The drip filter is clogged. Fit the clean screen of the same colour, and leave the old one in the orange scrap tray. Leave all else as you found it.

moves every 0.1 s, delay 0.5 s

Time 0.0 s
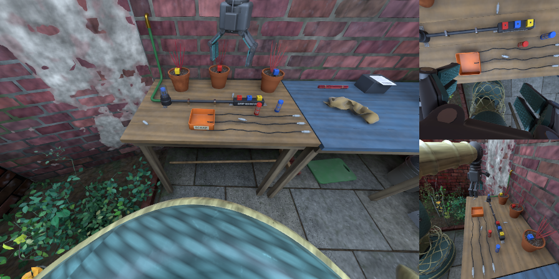C549 R517544381500600500591500460112e610498304

hold
B500500505
B500500517
B500500533
R497500501 B500500548
B500500559
R498500500 B500500566
B500500569
B500500569
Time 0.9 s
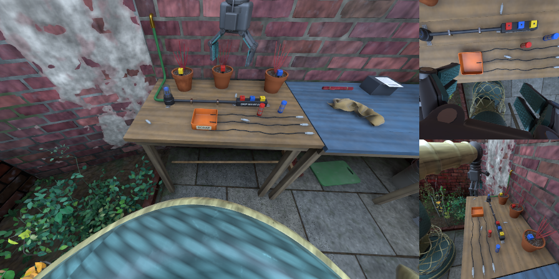C549 R517544381500600500591500460112e610498304

R499500500 B500500562
B500500552
B500500539
R502500499 B500500524
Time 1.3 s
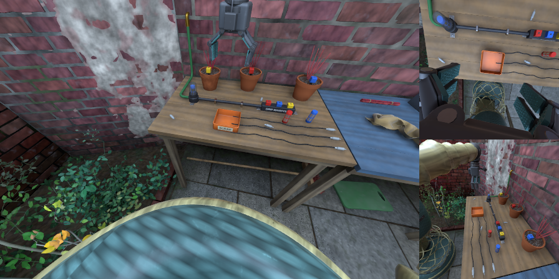C549 R517544381500600500591500460112e609498304

hold
R502499499
hold
hold
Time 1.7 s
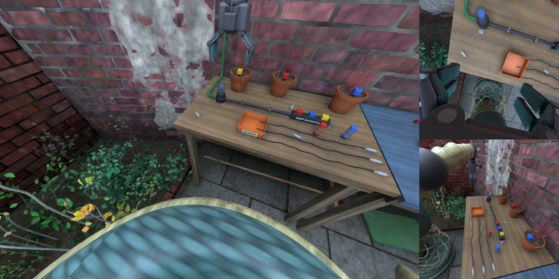C549 R517544381500600500591500460112e609498304

hold
hold
R501500509500515500500
R503500520500531500460
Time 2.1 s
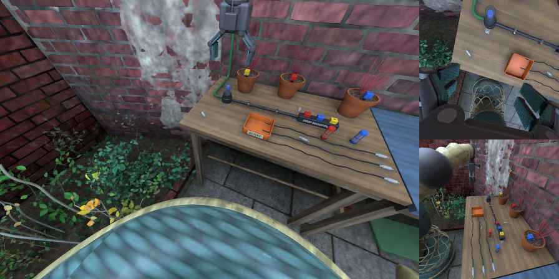C549 R517544381500600500591500460112e609498304

R503500528500542500500
R504500532500549500500
R505500533500551500500
R505499533501551500500
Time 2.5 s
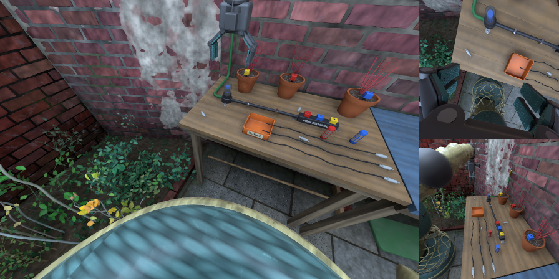C549 R517544383500600500588500452112e609497304

R504500533501552499500e472489504
R505501532501552499500e470491506
R505504532501551500500e472495507
R505508531501551500500
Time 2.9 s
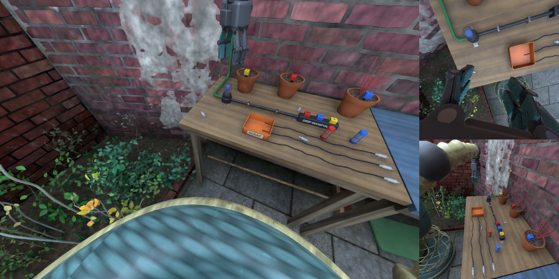C549 R519544396500600499537499407072e600493306

R505513530501552500500
R503518528500551499500
R503522525500551499500
R503526521501551500500e479504508
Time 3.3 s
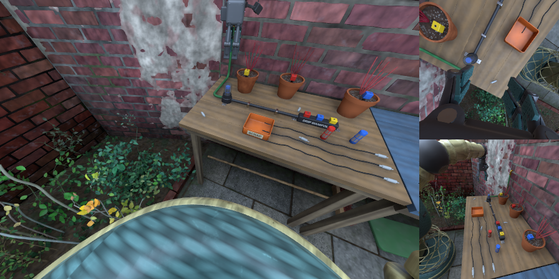C549 R522545410500600499461499408072e588490309

R503528517501551500500
R502529513501551499500
R501532510501552499500
R501533507500552500500e484501503
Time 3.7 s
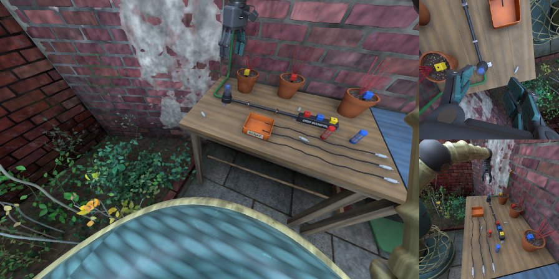C549 R523552422500600499408500462072e576493314

R501532504500551500500
R500531503500549500500
R500527502501540499500e497504504
R500520500501528499500e507507505
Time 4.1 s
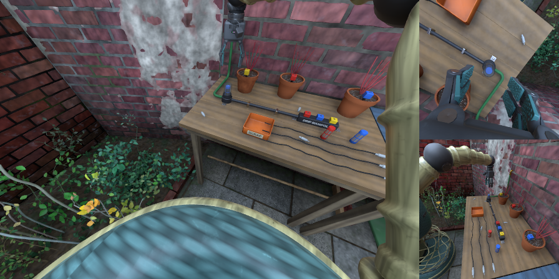C549 R524565428500600500407500538072e569495317

R501510499500514500500e508506503
R500503500500504500500e504503501
R499499500e501500500
hold
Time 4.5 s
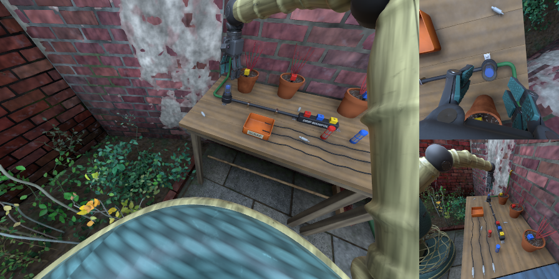C549 R524578430500600500454500589072e564496318

hold
R499510500e507507503
R497521499e514514507
R498529500e519520510
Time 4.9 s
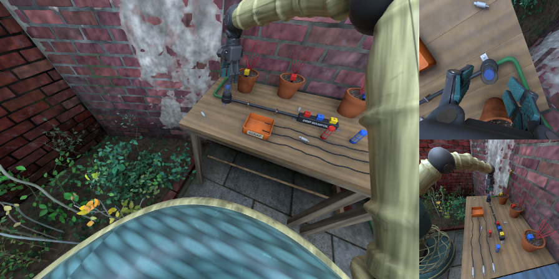C549 R524581430500600500465500594072e566498319

R500528500e521522510
R500523499e517520508
R500515500e511513505
R499507500e506506502
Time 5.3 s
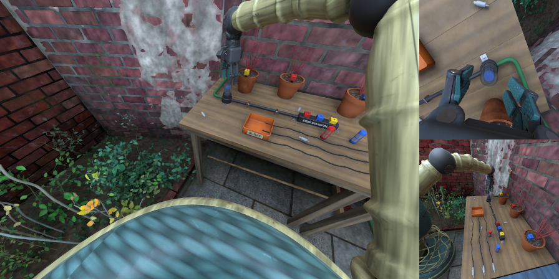C549 R524585430500600500465500594072e569501321

hold
hold
R500500500500500500460
R500500500500500500460
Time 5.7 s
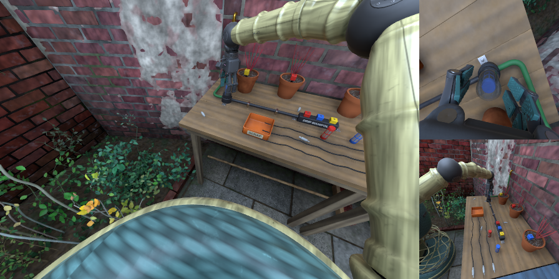C549 R524595430500600500465500594072e576509324

R500500500500500500460
R500500499500500500460
R500500500500500500490
R500500500500500500490
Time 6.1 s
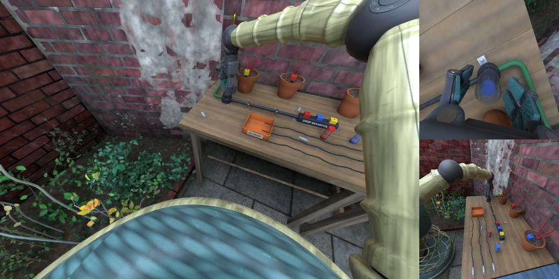C549 R524596430500600500465500594069e576509325

R500500500500500500490
hold
hold
hold
hold
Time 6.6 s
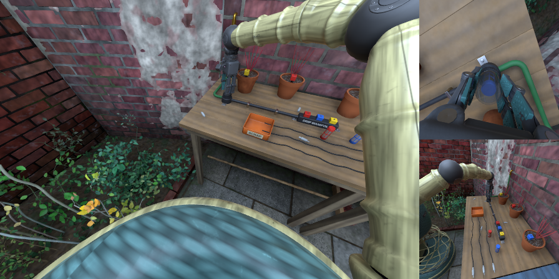C549 R524596429500600500465501594041e576509325

R499500500500477500500e512511502
R499500500500454501500
R500499500500445501500
R500499501500444501500
R499499501500444501500
R499499501500444501500
R499499501500445501500
R499499501500446501500e508512503
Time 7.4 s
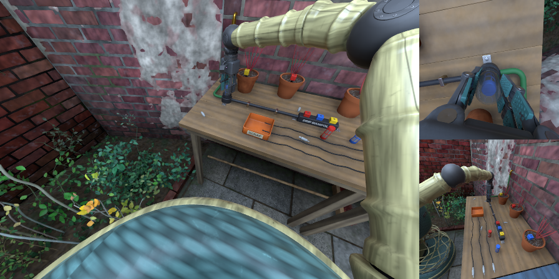C549 R524596429501600500423501563041e582514326

R499499501500447501500
R499499501500447501500
R499499501500447501500
R499499501500447501500
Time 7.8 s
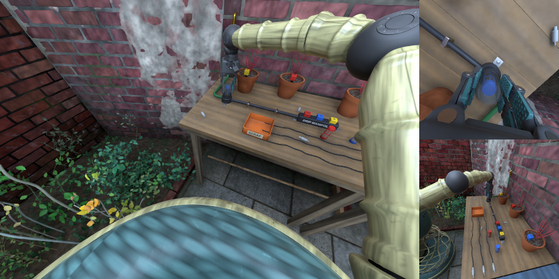C549 R524595429501600500401501486041e587521328

R499499501499447501500
R499499501499447500500
R499499501499447500500
R499498501499447501500
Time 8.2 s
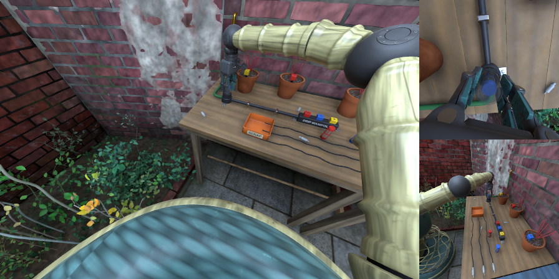C549 R524595429501600500440501420041e590526329

R499498500499446501500
R499498500499446500500
R498498500500447500500
R498498500500448500500
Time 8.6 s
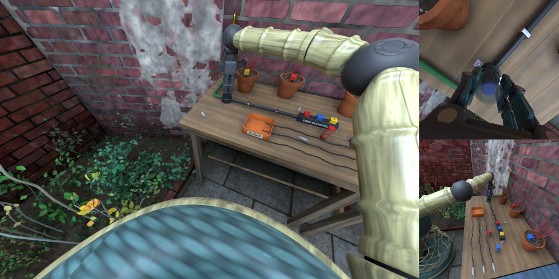C549 R524595429501600501515500401041e593531330

R499498500500447500500
R499498500500455500500
R499498500500475500500
hold
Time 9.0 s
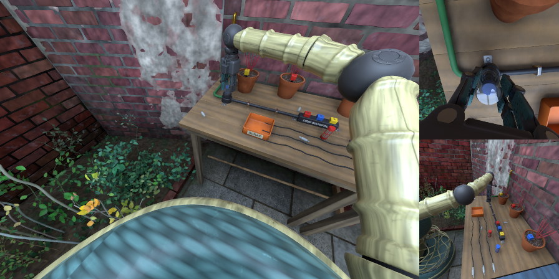C549 R524595429500600500581500441041e595536331

hold
R500500500500500500500
hold
hold
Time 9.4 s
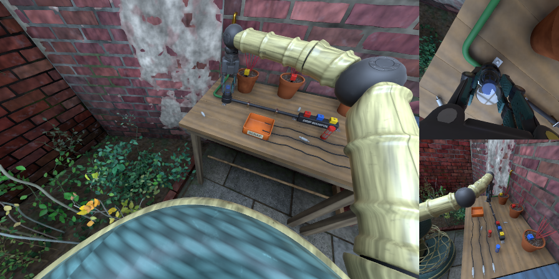C549 R524595429500600500600500498041e595539332

hold
R499500500500504500515
R499499500500522500500e496488498
R499499500500541500500
R499497500500550500500
R499499500500551500500
R500500500500551500500
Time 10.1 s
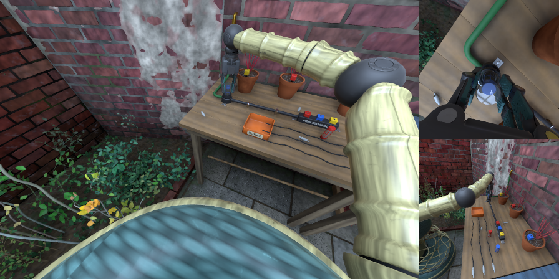C549 R524595430500600500600500499041e595540332

R500499499500551500500
R500499499500551500500
R500500500500552500500
R500500500500553500500
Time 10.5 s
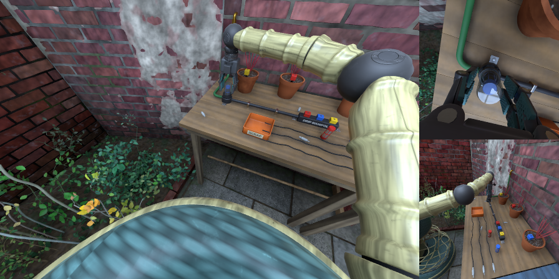C549 R524595430500600500582500443056e593534331

R500500500500554500500e494486497
R500500500500554500500
R500499500500553500500
R500500499500553500500
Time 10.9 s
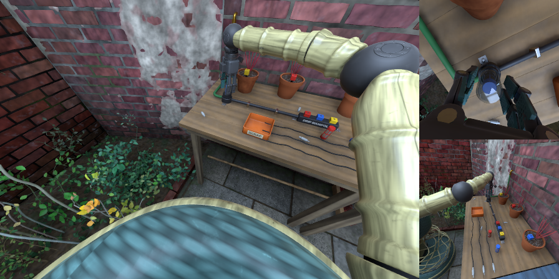C549 R524595429500600500519500402056e592530330

R500499500500554500500
R499499500500554500500
R500500500500554500500e489484496
R500500500501553500500
